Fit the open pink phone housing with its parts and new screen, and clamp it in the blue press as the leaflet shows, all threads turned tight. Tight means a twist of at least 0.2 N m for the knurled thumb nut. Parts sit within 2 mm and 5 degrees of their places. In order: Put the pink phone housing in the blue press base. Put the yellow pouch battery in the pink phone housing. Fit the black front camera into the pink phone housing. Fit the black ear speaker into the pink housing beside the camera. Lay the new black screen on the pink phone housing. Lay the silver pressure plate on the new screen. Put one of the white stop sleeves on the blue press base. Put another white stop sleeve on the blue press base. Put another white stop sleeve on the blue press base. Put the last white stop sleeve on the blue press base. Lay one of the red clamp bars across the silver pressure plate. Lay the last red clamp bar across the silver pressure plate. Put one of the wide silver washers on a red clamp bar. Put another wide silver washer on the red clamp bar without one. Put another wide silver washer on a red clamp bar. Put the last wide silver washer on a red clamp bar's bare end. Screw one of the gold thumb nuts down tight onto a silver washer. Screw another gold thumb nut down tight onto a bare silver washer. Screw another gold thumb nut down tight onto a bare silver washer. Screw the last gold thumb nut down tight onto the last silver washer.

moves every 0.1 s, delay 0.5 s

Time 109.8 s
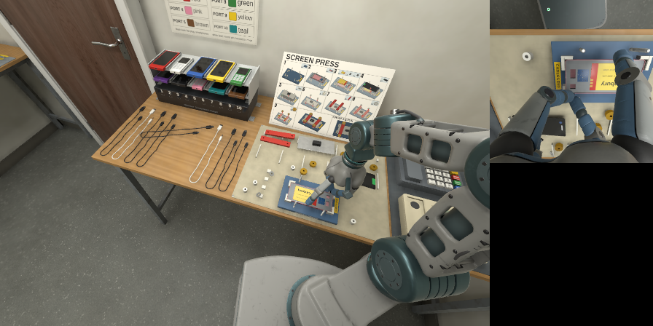C554 R576660339500600500456500590000t500493657i598500656m500509657r402500655e583550283

R500508501509499504500
R500509500507500503500
R500507500e504503498
R500505500501500501500e503503500
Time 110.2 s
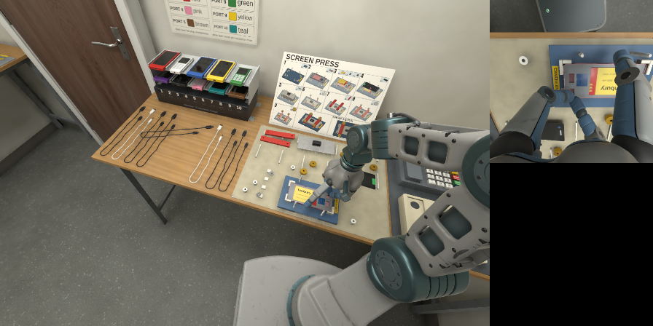C554 R575661338500600500456500590000t500493657i598500656m500509657r402500655e583550283

R501503499
R500503499
R501502497
R502502495
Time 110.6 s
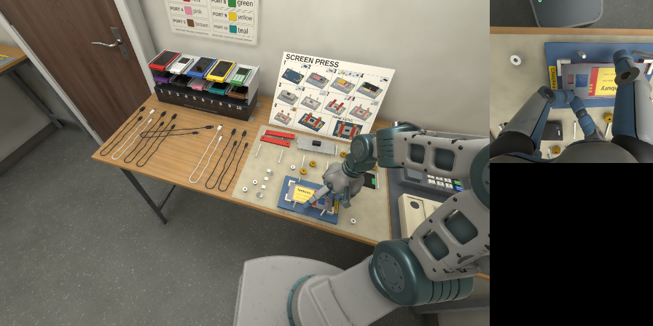C554 R575664339496600508455491589000t500493657i598500656m500509657r402500655e584550281

R502502496499500499500
R501502499494500497500
R500502501490500495500
R499502502
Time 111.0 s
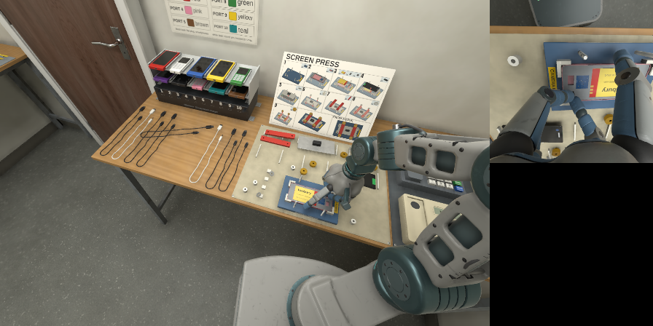C554 R575665339495599509455489589000t500494657i598500656m500509657r402500655e585550281

R499503502
hold
R500503501499500500500
hold
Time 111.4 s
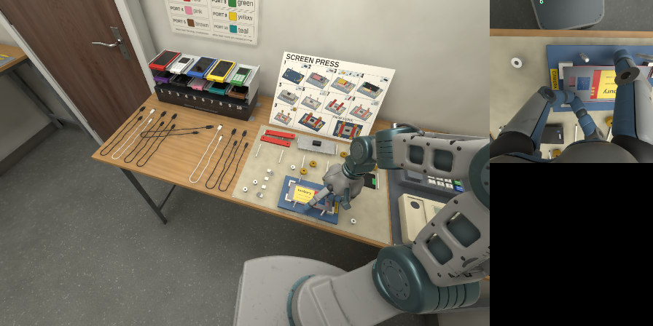C554 R576665338497600505455494589000t500494656i598500656m500509657r402500655e585550282

hold
Rt500512493i502500499m500482489r498500499
Rt500504496i512500493m500492494r488500494
Rt500495499i515500491m500504499r483500490
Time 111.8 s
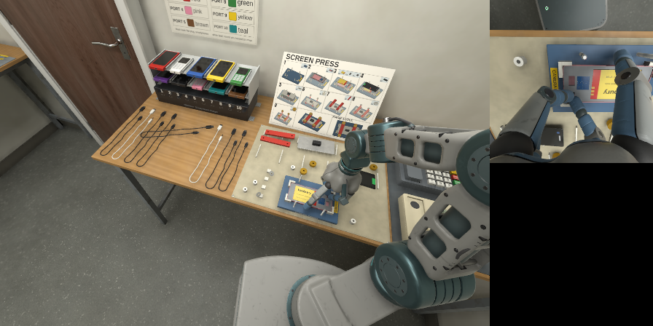C554 R575665339500600501455499589000t500493657i598500656m500508657r402500655e583551286

Rt500492501i520500487m500508501r480500487
Rt500491501m500510502r484500489
Rt500494502i512500490m500510504r489500491
R500497499t500494502m500506502
R501490499m500506502r497500497
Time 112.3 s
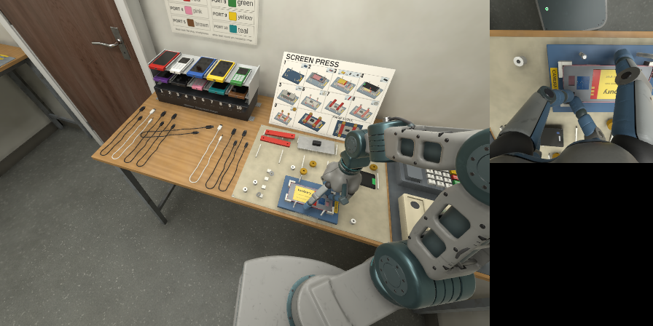C554 R575665339499600501455499589000t500493657i601500655m500508656r400500654e583551286

R501488500
Rt500501500m500499500
hold
hold
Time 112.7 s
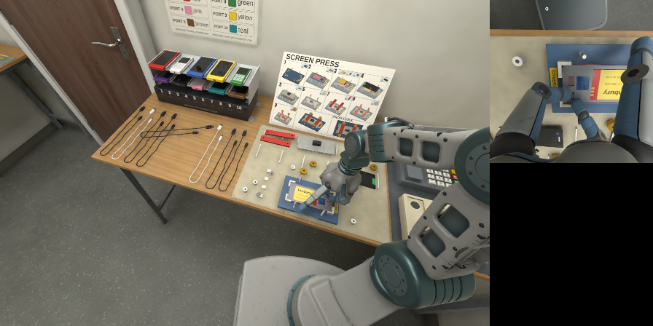C554 R575666339499600500455499589008t500487656i620500642m500513656r379500641e583551286

hold
R501491501t500496500m500503500
R503481503500502500500
R509472509500508500500
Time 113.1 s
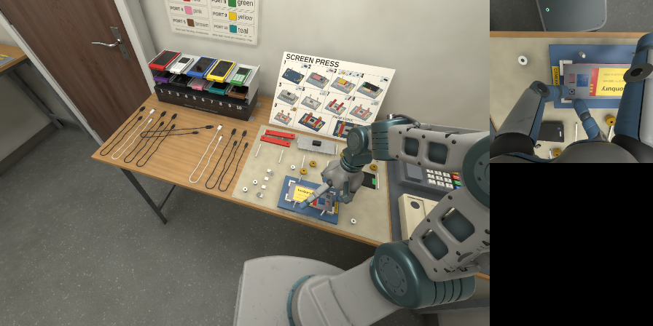C554 R575662338500600500455499589018t500482658i624500638m500519658r376500638e584550284

R517469517500517499500t500499500
R526471527499529499500e506503507
R532476533499540500500e507505519
R538484537500548500500
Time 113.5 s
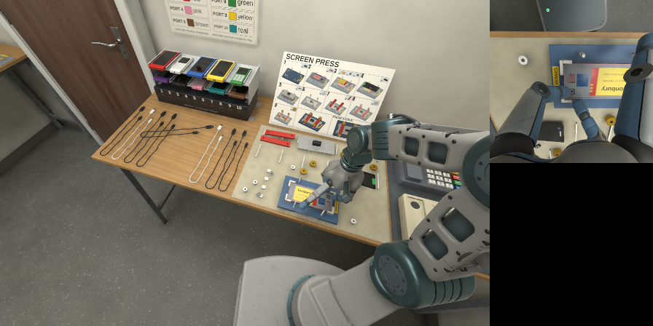C554 R576661338500600500455500589015t500483658i624500638m500517658r376500638e584550283

R540492541500552499500
R541500542500554499500
R541506540501553499500
R539514537501549499500
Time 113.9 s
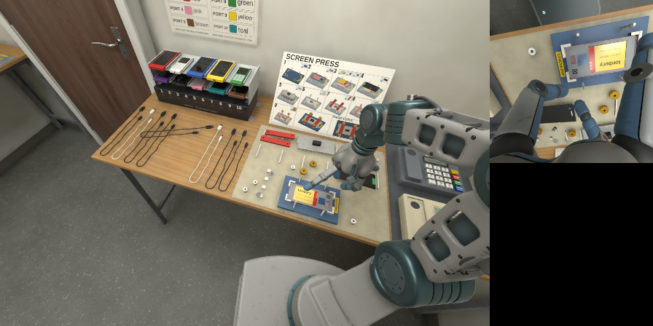C554 R582649345500600500477500597021t500480658i624500638m500520658r376500638e585550281

R534521533501542499500
R527527527501531500500
R519530519501520500500
R511527511501510499500
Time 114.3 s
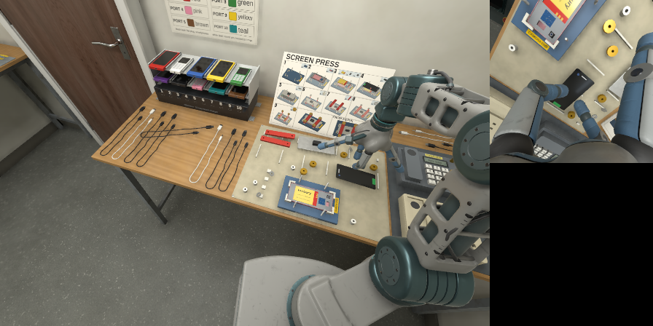C554 R598645361500600499548501588021t500480658i624500638m500520658r376500638e588554295

R505520505
R501511502
hold
hold
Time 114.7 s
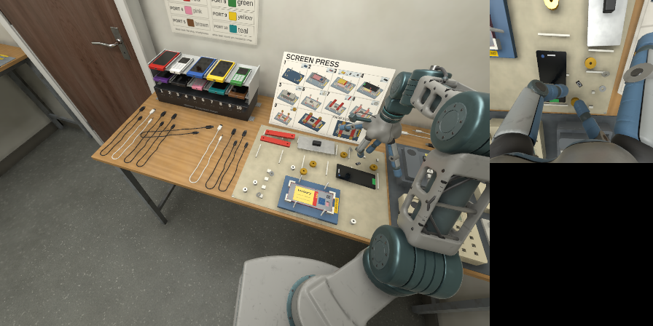C554 R612652375500600499590501544021t500480658i624500638m500520658r376500638e593560311

hold
R500507499
R500515499501499501500
R500519499
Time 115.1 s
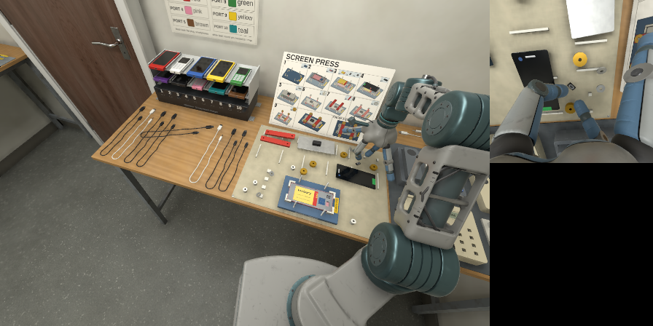C554 R615661378500600499593500536021t500480658i624500638m500520658r376500638e595564317

R500519499e504507503
R500515500e504508503
R500509501
R500504500
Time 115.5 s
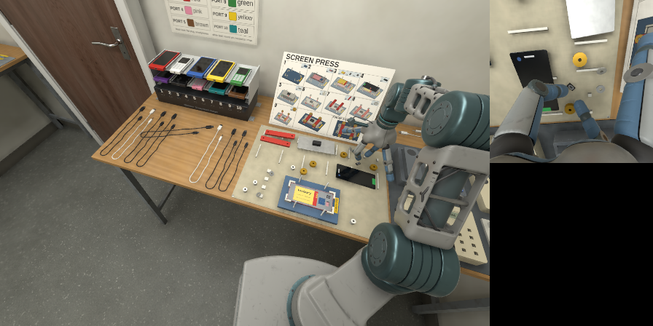C554 R615662378501600500593500536021t500480658i624500638m500520658r376500638e595564317

hold
hold
Rt500506500m500494500
hold
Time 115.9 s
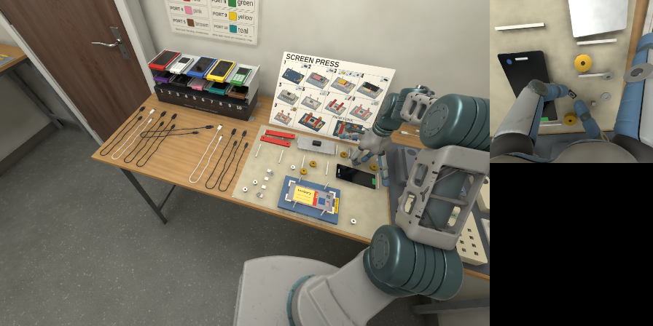C554 R615669378500600500593500537021t500480658i624500638m500520658r376500638e597567318

Rt500506500
Rt500506500m500494500
Rt500506500m500494500
Rt500502499m500498499
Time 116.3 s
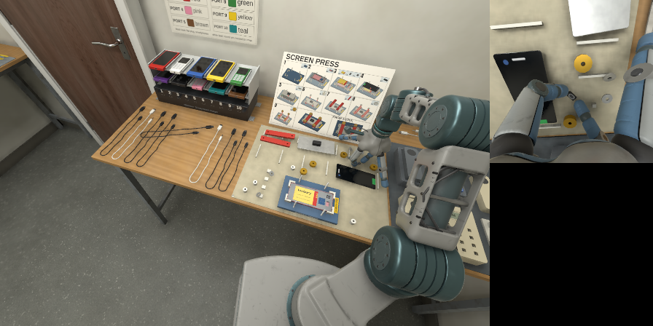C554 R615670378500600500593500537021t500480658i624500638m500520658r376500638e597568319

Rt500506497i499500501m500491496r501500501
Rt500508496i496500504m500489494r504500504
Rt500508496i493500506m500488494r507500506
Rt500508496i493500506m500488494r507500506
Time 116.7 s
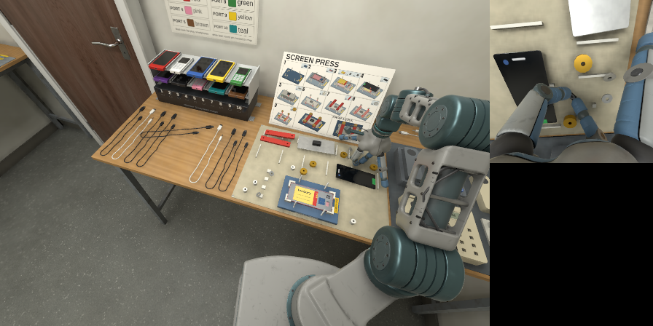C554 R615670378500600500593500537007t500487658i624500638m500513658r376500638e597568319

Rt500509496i493500506m500487493r507500506
Rt500509495i493500505m500486492r507500505
Rt500510495i494500505m500485492r507500505
hold
R499498499i494500504m500485491r507500504
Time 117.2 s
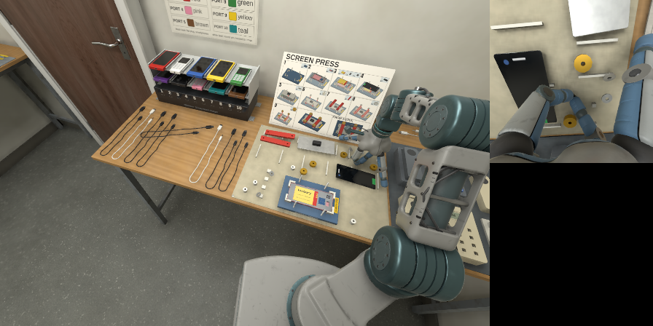C554 R615670378500600501593500537000t500491657i621500641m500509657r379500641e597568319

R498493498i497500502r506500504
R496487495500499500500i499500501r506500504
R492482491500496500500i499500501r506500503
R486481484500493500500r502500501
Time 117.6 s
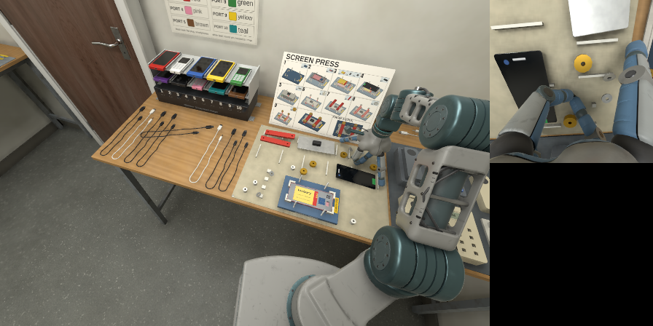C554 R615670378500600501593500537000t500492657i612500648m500509657r388500648e597568319

R479482477500489500500i501500500r501500500
R472484470500484500500r503500501
R467486464499479500500
R463489459499476500500r504500502
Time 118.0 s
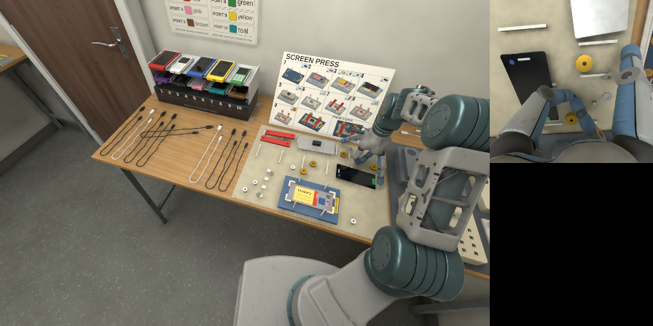C554 R614667377500600500593500538000t500492657i608500651m500509657r394500652e597566317

R459493455499473500500
R457497453499472500500
R456500452499472500500
R460503456499475501500
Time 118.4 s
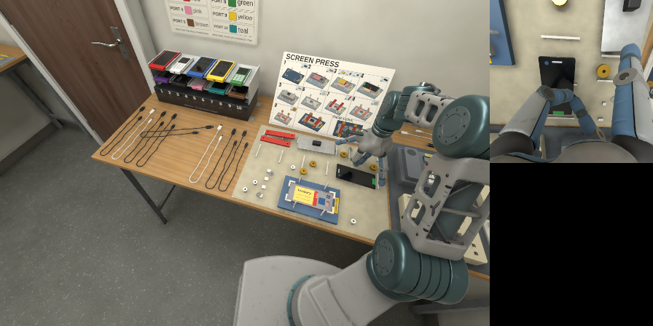C554 R606660368500600501586499552000t500492657i608500651m500509657r398500654e592559306

R466506462499479501500
R474509472499486501500
R482511482499492500500
R490509490
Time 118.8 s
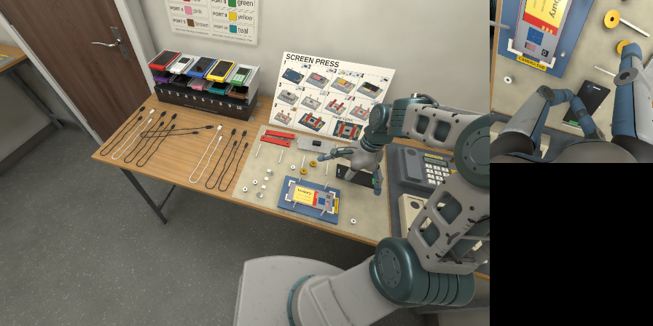C554 R590657350501600501561499579000t500492657i609500650m500509657r401500655e586552289

R496505496499499501500
hold
hold
hold
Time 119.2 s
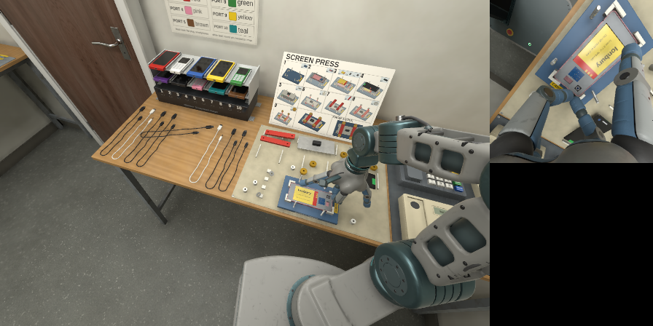C554 R576659334500600501535499594000t500492657i609500650m500509657r402500656e584549277

R500503501497500505500
R500506502495501509500
R500507502
R500506500499500503500
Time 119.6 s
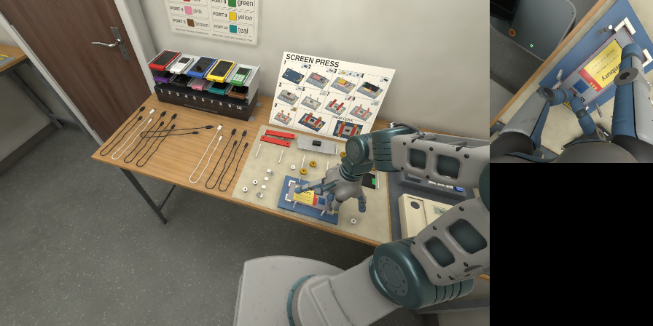C554 R573662331500600500532500595000t500492657i609500650m500509657r402500656e584549277

R499505499
R501504500500500500500e502503502
R502503501
R503502501
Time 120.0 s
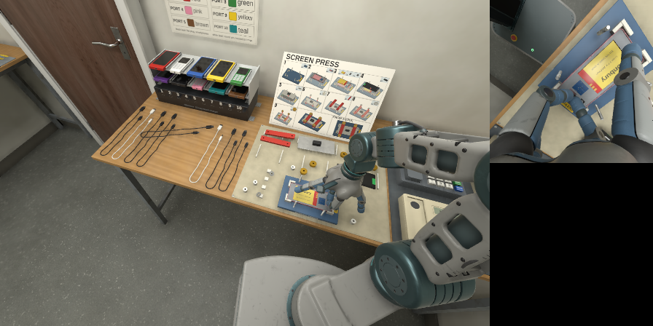C554 R573663332494600497532505595000t500492657i609500650m500509657r402500656e584550280

R504502502
R505502502500500499500
R501501500502500495500
R499501499505500491500
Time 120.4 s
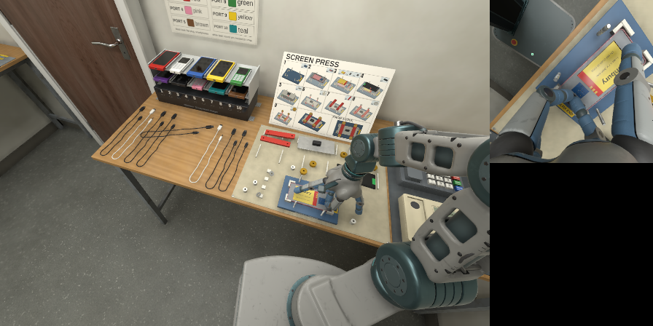C554 R573665332491600496532507595000t500491657i609500650m500509657r402500656e585551282

R498501499504500493500
R498501499
hold
hold
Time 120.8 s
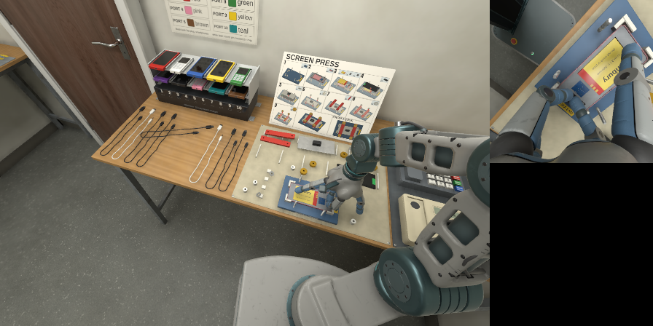C554 R574666332491600496531507595000t500491658i609500650m500508657r402500656e585551283

Rt500508495i502500499m500487493r498500499
Rt500502497i506500496m500495496r488500493
Rt500495499i509500493m500503499r485500491
R499500500t500493501m500507501r482500488
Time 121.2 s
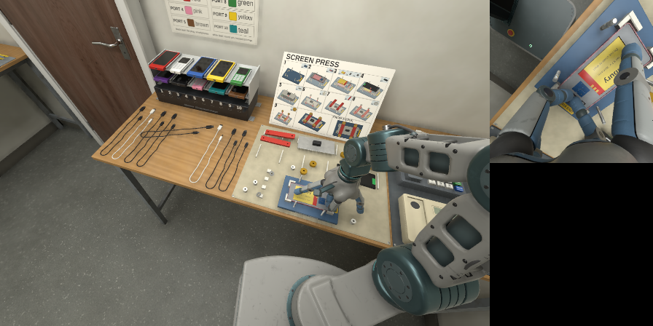C554 R573666332500600500532500595000t500491657i609500650m500509657r402500656e584550281

Rt500492502i506500495m500508502r484500488
Rt500496501i505500495m500505501
R500496500t500497501i505500495r493500494
R500490500i505500495r496500497
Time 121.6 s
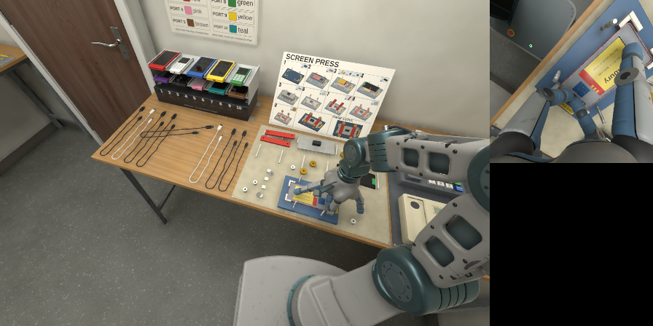C554 R573666332500600500532500595000t500491657i611500649m500509657r399500654e584550281

R500488500
R500493500t500501499i502500498
hold
Rt500501500
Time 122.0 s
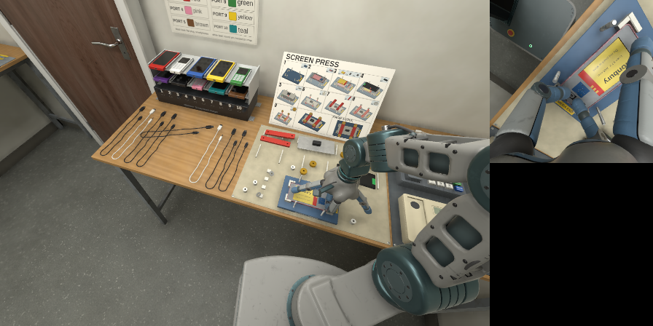C554 R573666332500600500532500595012t500484657i619500643m500515657r380500641e584550281

hold
R501499501t500493500m500507500
R504495503t500481500m500519500
R509490507t500477500m500526500
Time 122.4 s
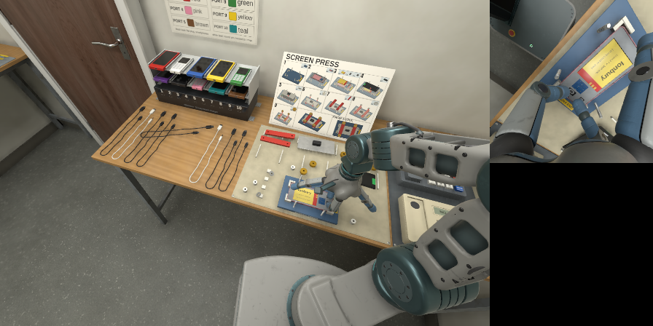C554 R573662332500600500532500595014t500483658i624500638m500516657r376500638e584550278

R518488515t500480500
R528490524501500501500m500512500
R537493533501500503500e510506518
R543496538501500503500t500499500e514510526
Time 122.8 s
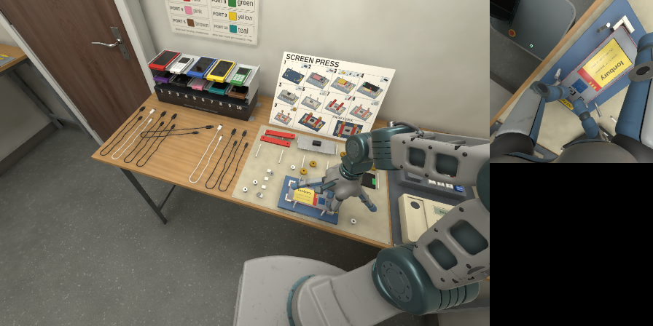C554 R573662332500600500532500595020t500481657i624500638m500519657r376500638e584550278

R546501539501500503500e517513531
R544505538501500503500
R538508533502500502500
R531511526502500501500
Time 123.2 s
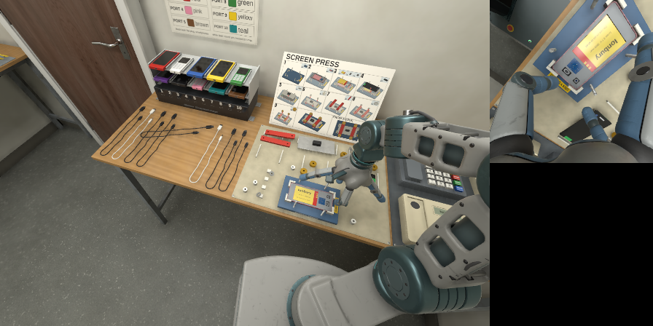C554 R582657340498600501532500595065t500458657i624500638m500542657r376500638e586550279

R520513517
R511513510
R504508505
hold
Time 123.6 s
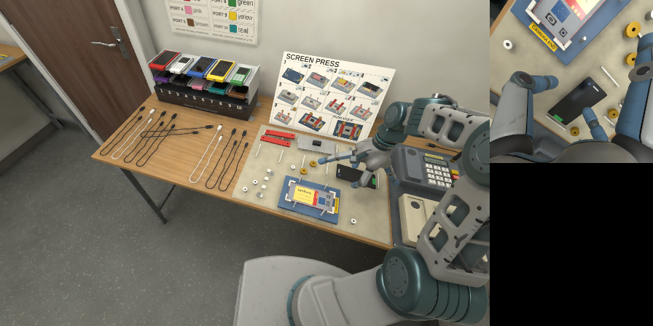C554 R600658355493600501532501595066t500457657i624500638m500542657r376500638e592555292

hold
hold
R498505499
R498509499
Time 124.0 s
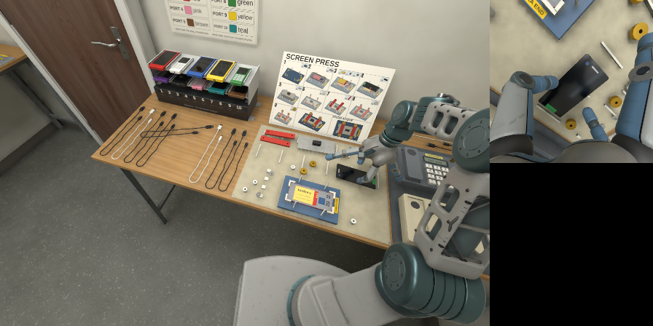C554 R608663362492600502531501595066t500457657i624500638m500542657r376500638e597560301

R498512499500501501500
R499511500
R500509500
R500507500
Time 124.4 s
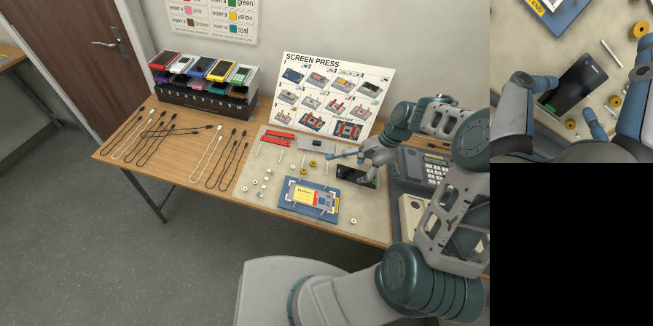C554 R608663362493600503532500595066t500457657i624500638m500542657r376500638e597560301

R500504500
hold
hold
Rt500505500m500495500
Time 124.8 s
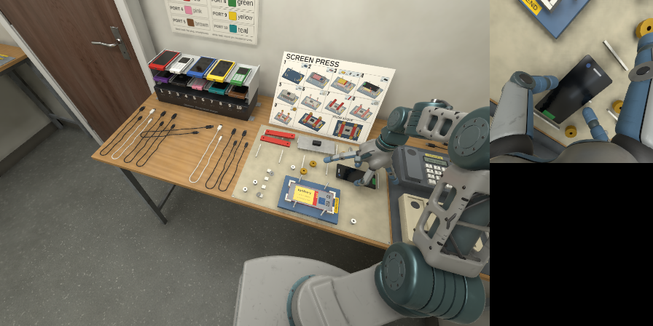C554 R607668362492600502532500595066t500457657i624500638m500542657r376500638e598561303

hold
Rt500505500m500495500
Rt500505500m500495500
Rt500505500m500495500
Rt500505500m500495500
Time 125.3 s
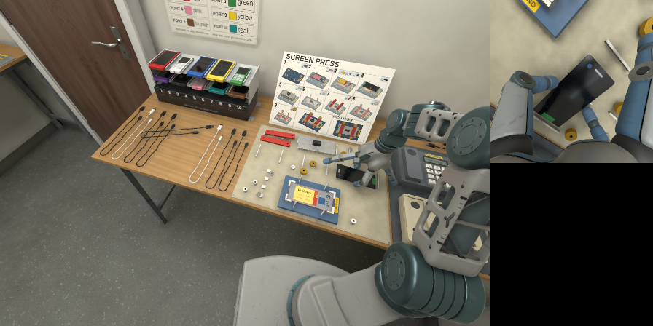C554 R607669362492600503532500595066t500458657i624500638m500542657r376500638e598562304

Rt500505500m500495500
Rt500505500m500495500
Rt500505500m500495500
Rt500504498i499500501m500494498r501500501
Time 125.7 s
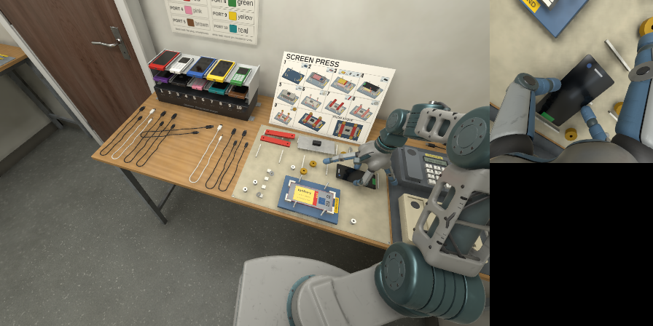C554 R607669362492600503532500595055t500464658i624500638m500537658r376500638e598562304

Rt500508496i496500503m500487495r504500503
Rt500512494i494500505m500481492r507500506
Rt500512495i493500505m500482493r507500506
Ri493500505r507500505
Ri493500505r507500505
Ri494500504r507500505
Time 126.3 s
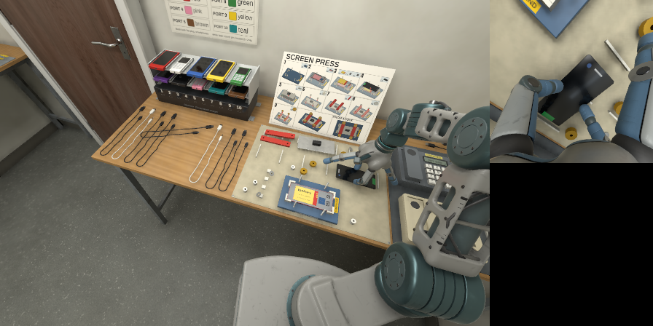C554 R608669362492600503532500595047t500468658i624500638m500534658r376500638e598562304

Ri495500504r507500505
R500501500i495500503r507500505
R499495500i495500503r507500504
R499488499500499500500i495500504r507500504
